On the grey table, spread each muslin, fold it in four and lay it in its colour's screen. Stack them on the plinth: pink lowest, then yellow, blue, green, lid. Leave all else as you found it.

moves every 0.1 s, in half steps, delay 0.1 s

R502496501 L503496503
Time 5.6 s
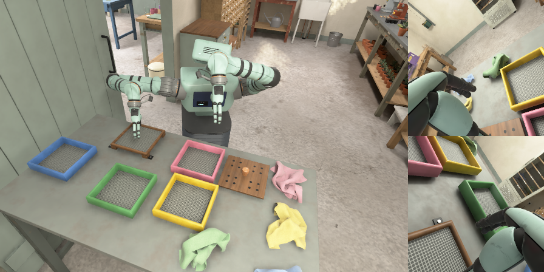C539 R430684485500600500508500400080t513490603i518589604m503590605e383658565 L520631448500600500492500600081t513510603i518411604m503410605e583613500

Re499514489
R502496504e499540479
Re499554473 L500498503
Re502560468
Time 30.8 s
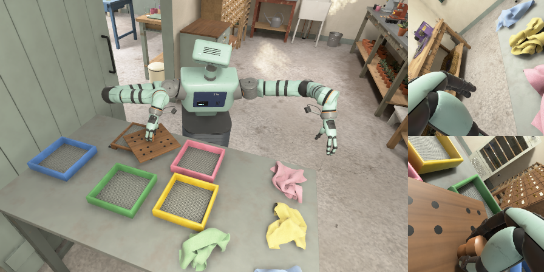C539 R448685472485599498472494404016t513523604i518552605m504552606e392655521 L638663442500600500483500599081t513510603i518411604m503410605e646643535

hold
hold
Rt500512496m500494497
hold
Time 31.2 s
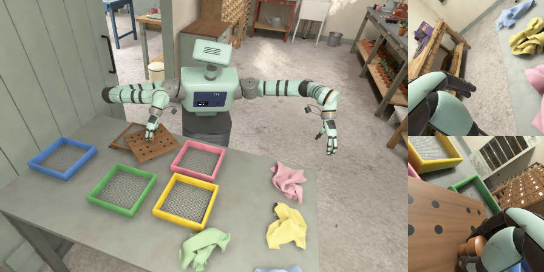C539 R448685472485599498471494404016t513523604i518552605m504552606e392655521 L638663442499600500483500599081t513510603i518411604m503410605e646642535

R500496503
R502498501
hold
hold
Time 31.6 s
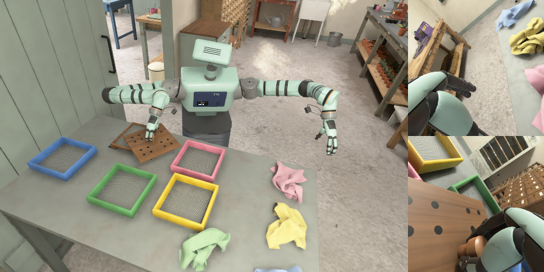C539 R448685472485599498471494404016t513522604i518551605m503551605e392655521 L638663442499600500483500599081t513510603i518411604m503410605e646642535

hold
R477494510498506499500e491504521
R452496518498512499500e480496550
R444496521500514500500e479490560
R444494521499514502500e482508550 Le497496497
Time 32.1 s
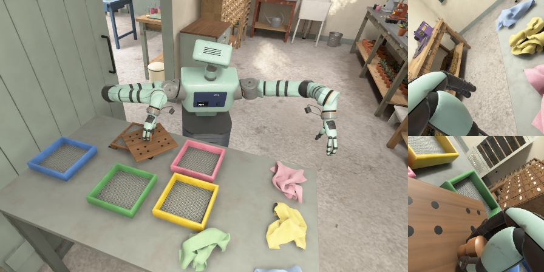C539 R442685474486599499466494406016t512522604i518551605m503551605e388654530 L638663442499600500483500599081t513510603i518411604m503410605e646642535

R446496526500514503500e484534541 Le497502495
R447500527502516501500
R447498527502518501500
R448496530499518502500
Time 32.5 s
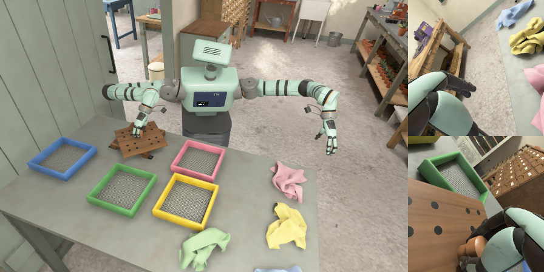C539 R430685479486599500456494411016t512522604i518551605m503551605e385663540 L638663442499600500483500599081t513510603i518411604m503410605e646642535

R449496531499516502500e491518546
R449496531502516501500e491504549
R450496529502516501500e493506546
R450498527500516503500e495504547
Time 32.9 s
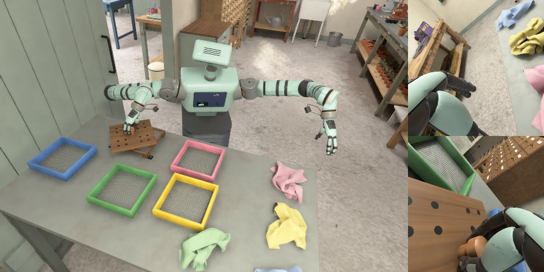C539 R420685484486599502446494416016t512522604i518551605m503551605e384667549 L638663442499600500483500599081t513510603i518411604m503410605e646642535

R450498527500518503500e498502544
R450496529502518501500e496504546
R449498531500516500500e502508542
R449500528500516500500e501504547
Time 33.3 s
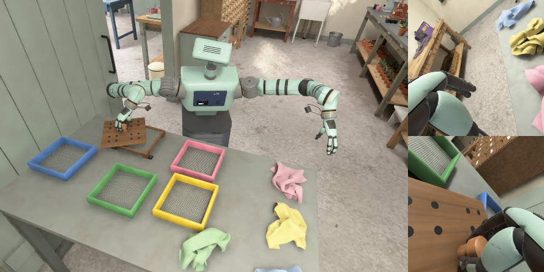C539 R408685491486599504435494424016t512522604i518551605m503551605e384670562 L638663442500600500483500599081t513510603i518411604m503410605e646642535

R450498527500516500500
R450496529502516501500
R450496529502516501500e504504534
R450496529500516500500e505504535
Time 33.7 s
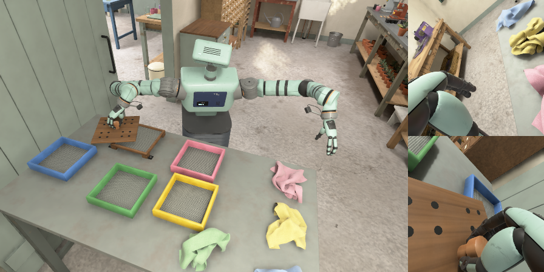C539 R397686497486599506427494432016t512522604i518551605m503551605e385672572 L638663442499600500483500599081t513510603i518411604m503410605e646642535

R449498528500518500500
R450498527500518503500
R452496528500516503500
R450498529500516500500
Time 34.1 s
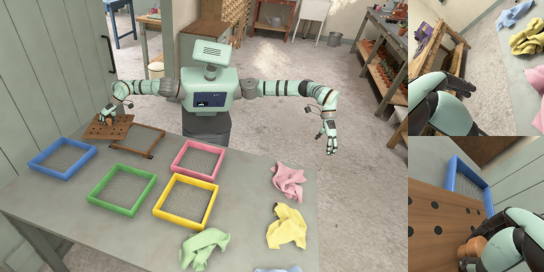C539 R385686503487599508419494442016t512522604i518551605m503551605e387675579 L638663442500600500483500599081t513510603i518411604m503410605e646642535

R450500529500516500500e507502526
R453504529500516500500
R456510529499516502500
R458516530500516503500
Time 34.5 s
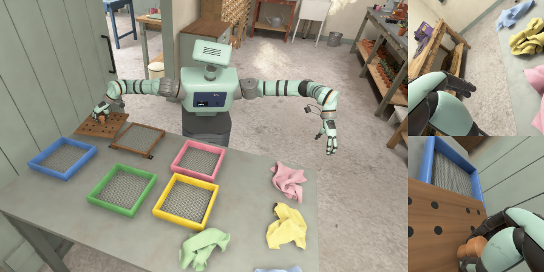C539 R376687508488599509413494451016t512522604i518551605m503551605e388676583 L638663442500600500483500599081t513510603i518411604m503410605e646642535

R459520531502516501500
R460520530500516500500
R468514523500512500500
R479508516500508500500
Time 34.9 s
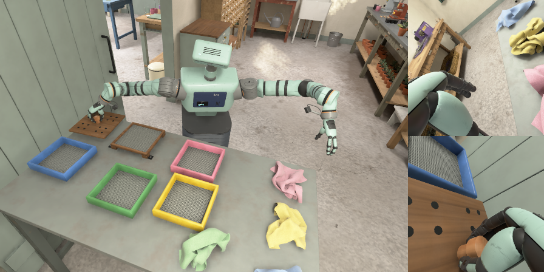C539 R366693515490599511407494463016t512522604i518551605m503551605e392684587 L638663442500600500483500599081t513510603i518411604m503410605e646642535

hold
R499496504
hold
hold
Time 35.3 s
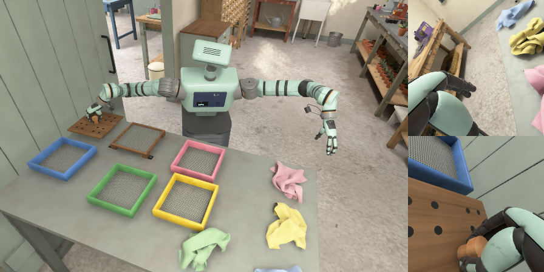C539 R364694517490599511406494466016t512522604i518551605m503551605e392684588 L638663442500600500483500599081t513510603i518411604m503410605e646642535

hold
hold
hold
R502494501
hold
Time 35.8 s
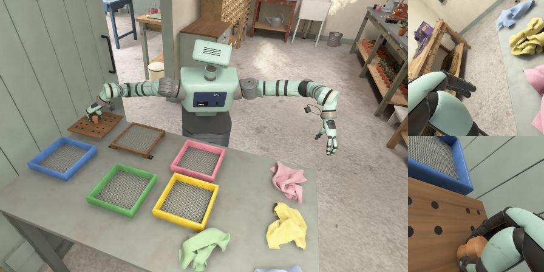C539 R364694517490599511406494466016t512522604i518551605m503551605e392684588 L638663442500600500483500599081t513510603i518411604m503410605e646642535

hold
hold
R500496503
R500502503e502512494
R502506501
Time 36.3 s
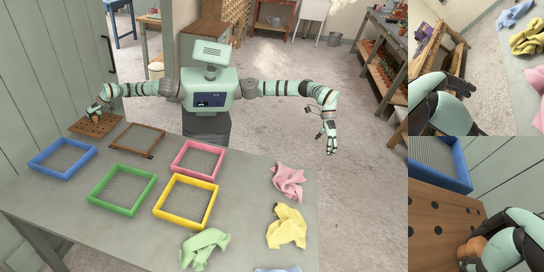C539 R364694517490599511406494466016t512522604i518551605m503551605e393686587 L638663442500600500483500599081t513510603i518411604m503410605e646642535

R502506501
R502508501
R502506501
R502506501
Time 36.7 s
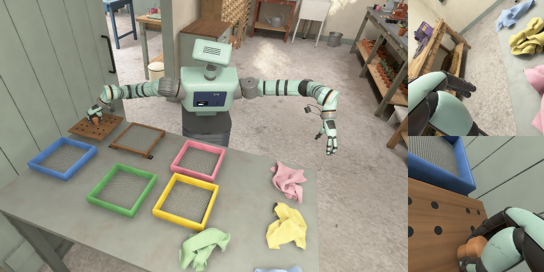C539 R364697517490599511406494466016t512522604i518551605m503551605e393688587 L638663442500600500483500599081t513510603i518411604m503410605e646642535

R500506503
R500506503
R502508501499500502500
R502508501
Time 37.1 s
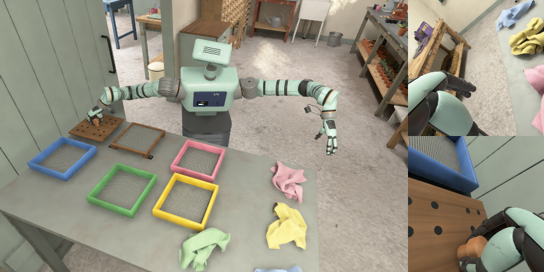C539 R364699517489599511406494466016t512522604i518551605m503551605e394689587 L638663442500600500483500599081t513510603i518411604m503410605e646642535

R502506501
R500506503
R502506504
R503506503500502500500
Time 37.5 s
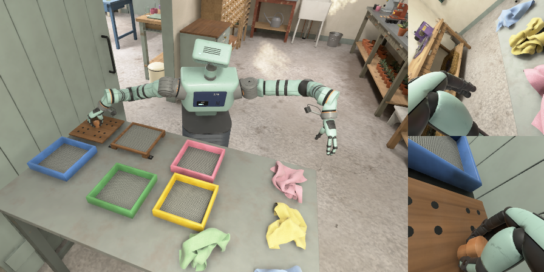C539 R364702517489599511406493466016t512522604i518551605m503551605e396692588 L638663442500600500483500599081t513510603i518411604m503410605e646642535

R502506501
R502506501
R500506503
R500506503
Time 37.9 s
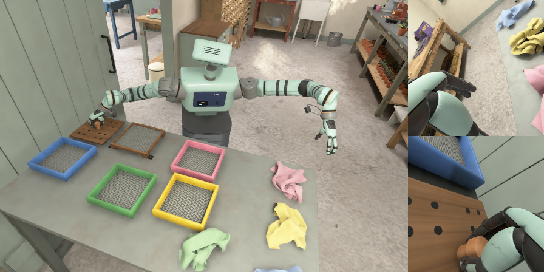C539 R364704517489599511406493466016t512522604i518551605m503551605e396693588 L638663442500600500483500599081t513510603i518411604m503410605e646642535

R502508501e505516494
R502506501e505516494
R500504503e503508497
Re501504498
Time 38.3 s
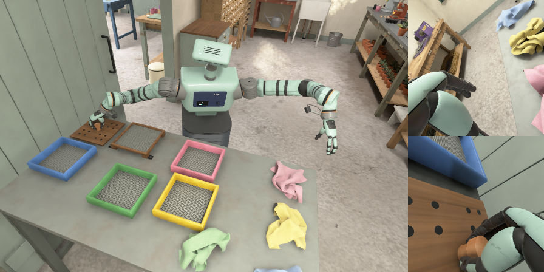C539 R364706517489599511406493466016t512523604i518551605m503551605e397696588 L638663442499600500483500599081t513510603i518411604m503410605e646642535

R499496502
hold
hold
hold
hold
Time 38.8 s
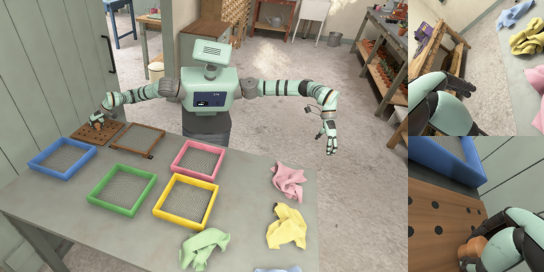C539 R364706517489599511406493466017t513522604i518552605m504552605e397696587 L638663442500600500483500599081t513510603i518411604m503410605e646642535

hold
R500498503t501510498i499494498m501495498
Rt500504499i500498499m500498499
Rt500499500i500501500m500501500
Rt500499500i500501500
Rt500498500i500502500m500502500
Rt500498500i500502500m500502500
Rt500495500i500506500m500507500
Rt500489500i500512500m500513500
Rt500487501i500515500m500515500
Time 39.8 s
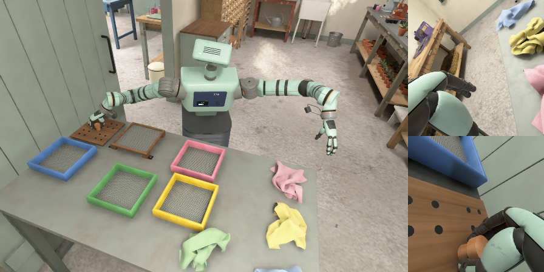C539 R364706517489599511406493466025t512518604i518557605m503557605e397696588 L638663442500600500483500599081t513510603i518411604m503410605e646642535

Rt500491501m500512500
hold
hold
Ri500501500
hold
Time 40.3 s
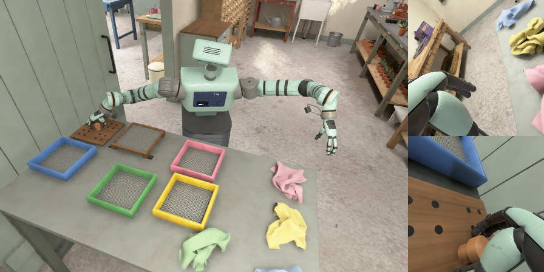C539 R364706517489599511406493466050t512508605i518570605m503571605e397696588 L638663442500600500483500599081t513510603i518411604m503410605e646642535

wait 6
R502488501
R502474501
R499464502
R499456502
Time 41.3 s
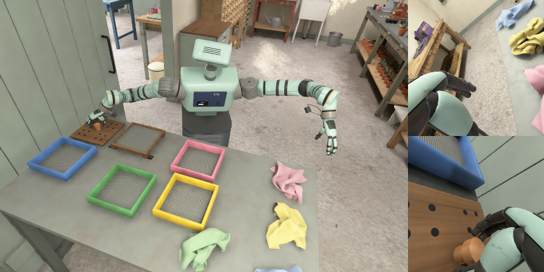C539 R364701517489599511406493466050t512508605i518570605m503571605e395692587 L638663442500600500483500599081t513510603i518411604m503410605e646642535

R500452503
R500454503
R500462500
R500474500e491482492
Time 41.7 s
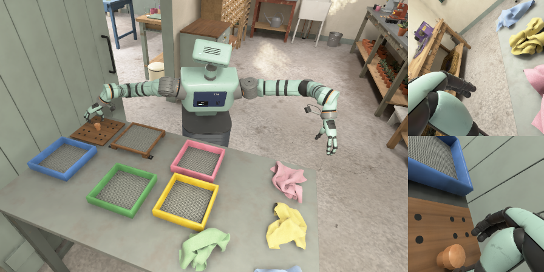C539 R364693517489599511406493466050t512508605i518570605m503571605e392685587 L638663442500600500483500599081t513510603i518411604m503410605e646642535

R500486503
hold
hold
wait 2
R499498502
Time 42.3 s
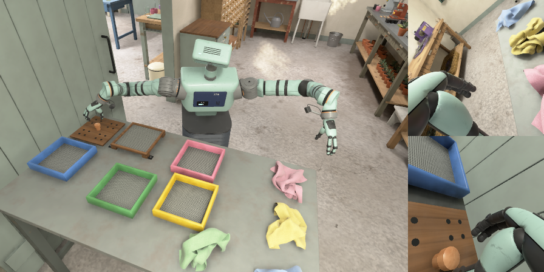C539 R364691517489599511406493466050t512508605i518570605m503571605e391683587 L638663442500600500483500599081t513510603i518411604m503410605e646642535

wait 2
R514490489500492500500t500497500i500504500m500503500 L491496505500502500500t500498501i500502501m500503500
R531480474498484499500t500495500i500505500m500505500 L478494508500504500500t500492501i500508501m500508500
R547472458498478496500i500505500 L467492512500508500500t500489501i500511501m500512500
R557466446498472493500 L460492514500510500500t500493500i500511500m500511500
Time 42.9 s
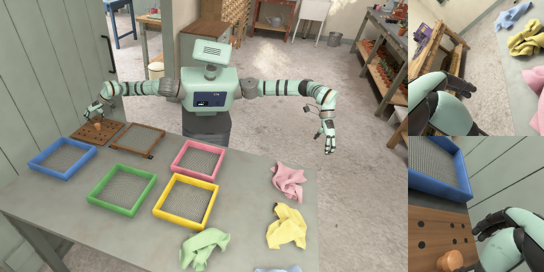C539 R367689514489599510408493461054t512506605i518573605m503573605e390681585 L636662443500600500485500599081t513508604i518414605m504413605e646642535

R561462441498468493500e479470450 L457492514500508500500t500495500i500504500m500505500
R561462441497468495500 L456492513500508500500t500499500m500501500
R561462441497468495500 L455490515500510500500t500490501i500505501m500503500
R562462442498468493500 L455492515500510500500t500497500i500502500m500502500
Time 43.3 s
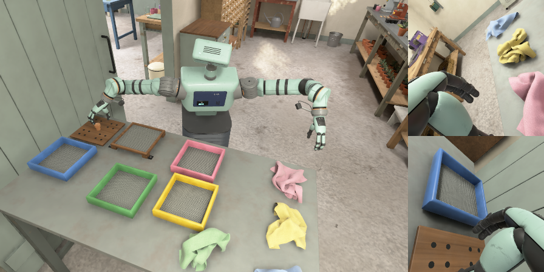C539 R380682500491599506419496441060t512503605i518576605m503576605e386673576 L627661445500600500491500600064t513500604i518423606m504423605e646641536

R562462442498468493500 L457492514502510501500t500492500i500504500m500503500
R562462442497468495500e492472437 L457490514502510501500t500502499i500498499m500499500
R562462442495468493500e496472438 L456490513499510502500m500499500
R561462441496468492500e499468438 L456492513499510502500t500504500i500498500m500499500
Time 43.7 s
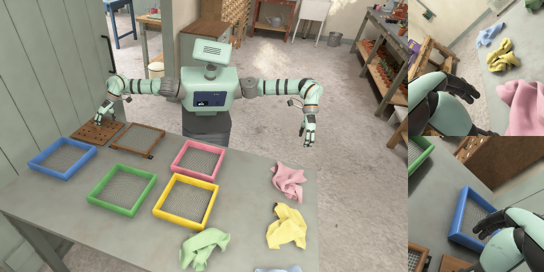C539 R395673485494600503438499422060t512503605i518576605m503576605e383664560 L616660449500600500500500600056t513494604i518426605m504425605e646640535

R561462441498468493500 L457490514500510500500
R562462442497468495500 L456490516500508500500
R566464448497468495500 L456492516502508501500
R571468457497470495500 L457492514502510501500
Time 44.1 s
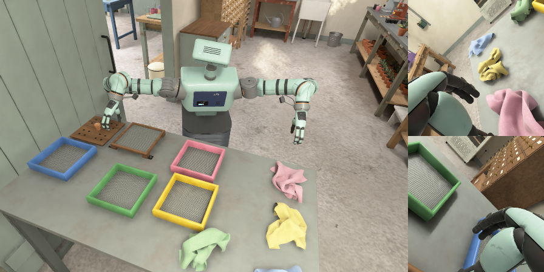C539 R409666472498600502458500409060t512503605i518576605m503576605e384654548 L606658451500600500506500600061t513497605i518424606m504424605e645639534

R581476473495470496500 L461494517500510500500
R590482488497470497500 L461494520499510502500
R595486497498470499500 L461494520499510502500
R597488498498470499500 L462494518500508500500
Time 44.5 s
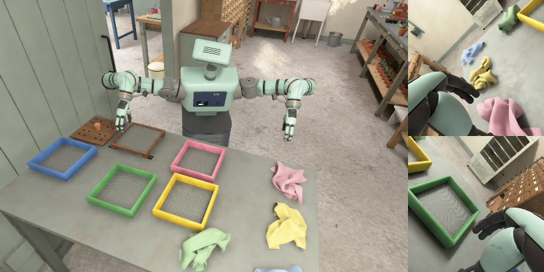C539 R425662466499600500477500403060t512503605i518576605m503576605e386646543 L598658454500600500513500599061t513497605i518424606m504424605e645639533

R596488496500470497500 L462494518502508501500
R595488494500468497500 L459494518502510501500
R595488497498468499500 L461494520500510500500
R595488497498470499500 L461494520500508500500
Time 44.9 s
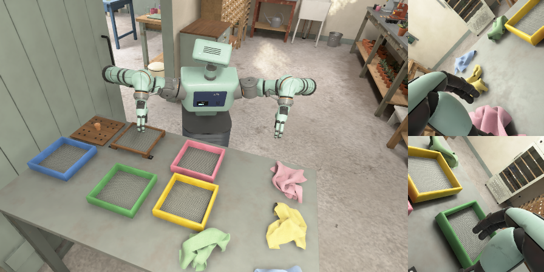C539 R446661465499600500499500400060t512503605i518576605m503576605e392633537 L589657458500600500520500598061t513497605i518424606m504424605e643638530

R595486497500470497500 L461494520500508500500
R596486496500470497500e551450466 L461494520500510500500
R596488496500470497500 L461494520502510501500
R595488494500470497500 L461494517500508503500
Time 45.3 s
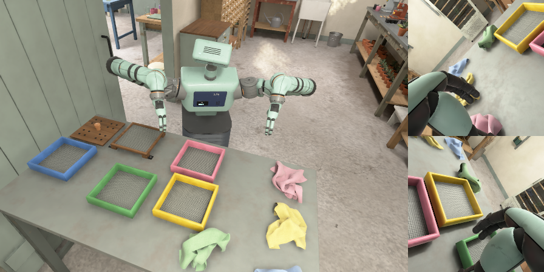C539 R469658463498600501524501403060t512503605i518576605m503576605e406617529 L579656463501600500527500596061t513497605i518424606m504424605e641638527

R595488497498470496500 L459494518499508502500
R592488498497470497500 L461494520500510500500
R572490500498476499500 L469494516
R550492499500484497500 L478496511500504500500
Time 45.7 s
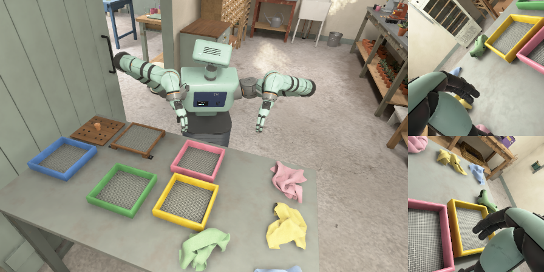C539 R489657462498600500545501411060t512503605i518576605m503576605e418610523 L571656466500600500533500594061t513497605i518424606m504424605e639636523

R524494499500492497500 L489496507
R507496501
hold
R499496504498500499500
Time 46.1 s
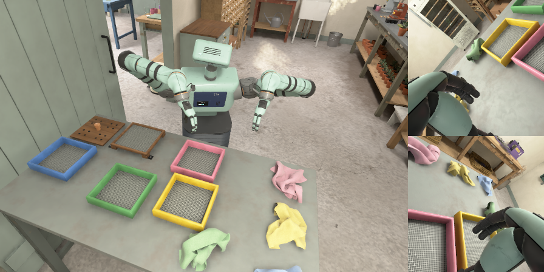C539 R494656461499600500550501413060t512503605i518576605m503576605e420609521 L569656467500600500534500594061t513497605i518424606m504424605e639636523

hold
R499496502
hold
hold
B500502499
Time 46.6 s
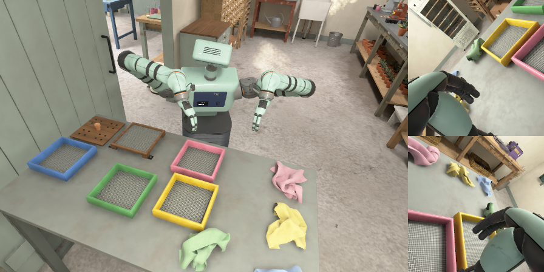C539 R494656461500600500550500413060t512503605i518576605m503576605e420609522 L569656467500600500534500594061t513497605i518424606m504424605e639636523

B500508496
B500516492
B500524489
B500532485
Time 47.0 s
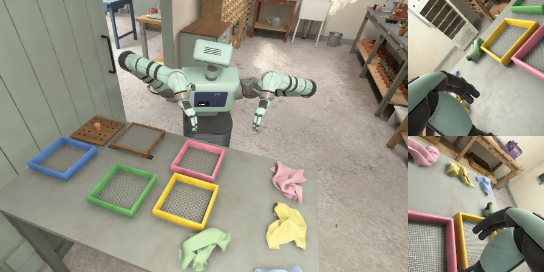C539 R496656462500600500548500412060t512503605i518576605m503576605e425609524 L571655466501600500536500593061t513497605i518424606m504424605e644636521

B500539481
L503498503 B500546477
B500552474
B500558472
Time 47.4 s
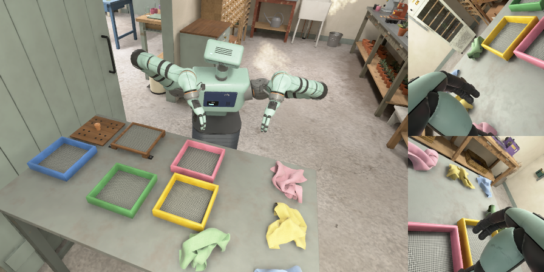C539 R505656464500600500543500410060t512503605i518576605m503576605e436609530 L580656465500600500541500591061t513497605i518424606m504424605e654636516

B500562471
B501565469
B501568467
B501569467
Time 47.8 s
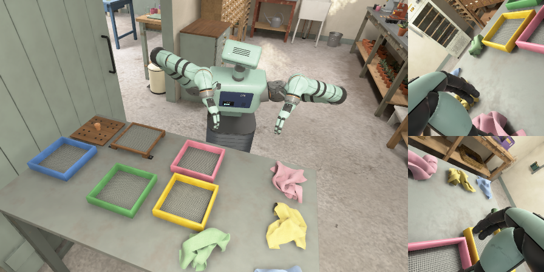C539 R522656468500600500535500406060t512503605i518576605m503576605e457609539 L596656461500600500549500587061t513497605i518424606m504424605e674636505

R502498501 B501569467
B501569467
B501567467
B501564469
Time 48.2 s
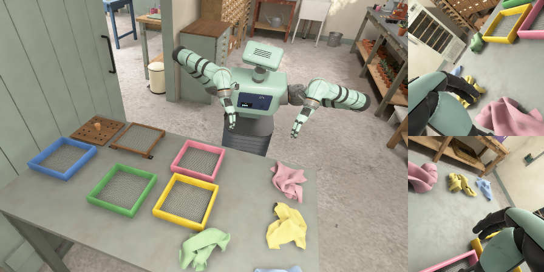C539 R542656469500600500524500403060t512503605i518576605m503576605e490609548 L615656454500600500559500581061t513497605i518424606m504424605e700636487

B500560471
B500555473
B500550476
B500544479
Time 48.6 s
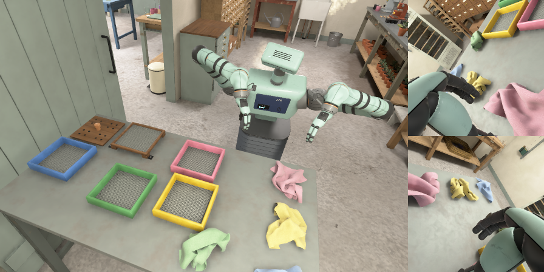C539 R558656469499600500515500401060t512503605i518576605m503576605e511609552 L629656448500600500566500576061t513497605i518424606m504424605e715636473

B500537482
B500529486
B500521490
B500512494
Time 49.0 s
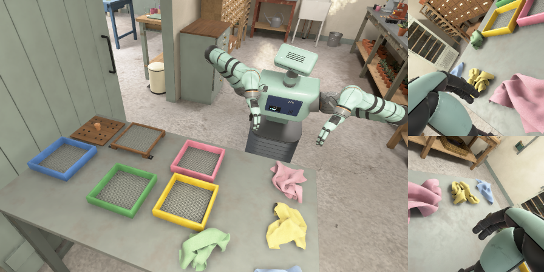C539 R567656468499600500510500401060t512503605i518576605m503576605e523609553 L637656443500600500569500572061t513497605i518424606m504424605e723636465

hold
hold
hold
hold
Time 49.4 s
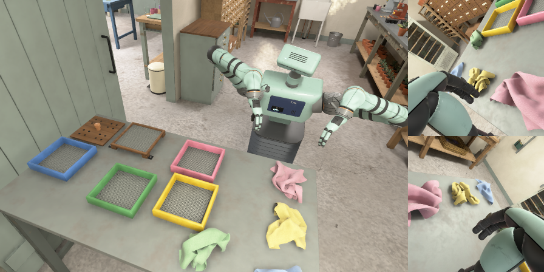C539 R567656468500600500510500400060t512503605i518576605m503576605e524609553 L637656443500600500570500572061t513497605i518424606m504424605e724636465

hold
L503514505496506505500t500497500i500502500m500503500
L501532508492510509500t500491500i500508500m500509500
L501548511491516514500t500488500i500511500m500512500
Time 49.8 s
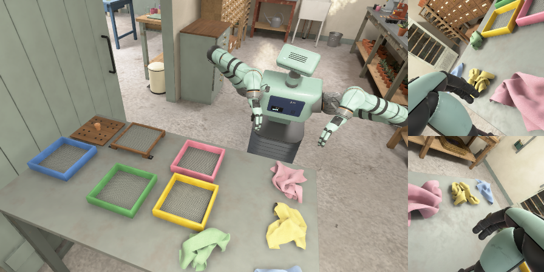C539 R567656468500600500510500400060t512503605i518576605m503576605e524609553 L638657443499600499571502570060t513497605i518425606m504424605e725637465

L501560514489520517500t500489500i500511500m500510500
L501564514488520518500i500503500m500502500
L501566514489522520500t500501500i500502500m500502500
L500566516491522518500t500500499i500503500
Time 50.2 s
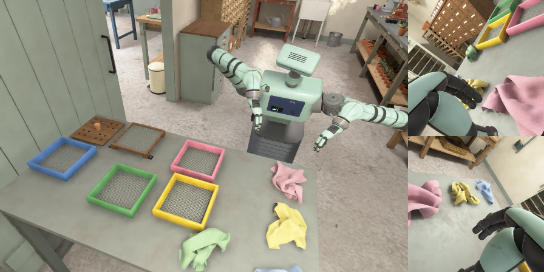C539 R567656468500600500510500400060t512503605i518576605m503576605e524609553 L637670445486599492579516560037t513485605i518436606m504436605e734645470

L500566516488522518500t501489498i500511498m500506499
L500566516488522518500t500498500i500502500m500502500
L501566514489520520500t500493499i500504499m500503499
L500562513491518518500t499504501i500495501m500499501
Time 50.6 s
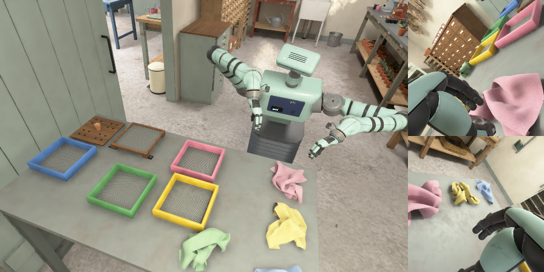C539 R567656468500600500510500400060t512503605i518576605m503576605e524609553 L637685448471595487584532543027t513480604i518442605m504439605e742651477

L498554512491516514500i500497500m500499500
L495542506
L493532502499502502500m500499500
L493528499
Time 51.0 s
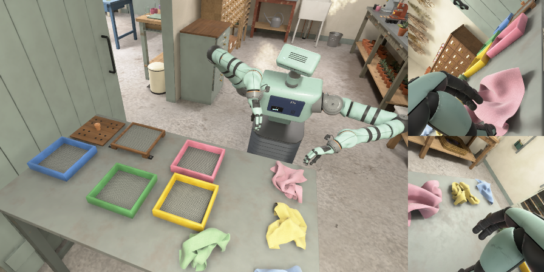C539 R567656468500600500510500400060t512503605i518576605m503576605e524609553 L636698449460591485585542532032t513483605i518438605m504438605e744658479

L493526499
L493526499
L494526501
L494520501
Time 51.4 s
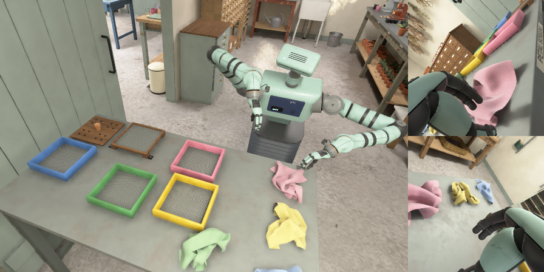C539 R567656468500600500510500400060t512503605i518576605m503576605e524609553 L635704449460590485585543532034t513484605i518438605m504438605e743665478

L496510502
L499504502
hold
hold
